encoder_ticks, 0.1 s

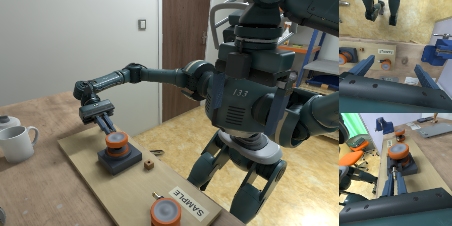R joints 89 54 -88 82 -29 73 -79, 494 -160 74, -13 88 -45, 99 15 0, 9. L joints 158 41 -121 93 -42 107 -135, 361 229 277, 0 0 -100, 0 100 0, 110. Torso joints 266. Base. Camera 663 420 449, -52 -72 -47, -82 58 2
3065,2664,1046,2986,1717,2880,1144,9,3846,2515,667,3107,1574,3261,514,110,266,0,0,2048

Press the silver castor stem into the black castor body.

3064,2657,1048,2998,1714,2863,1153,0,3846,2516,667,3107,1574,3261,513,110,266,0,0,2048
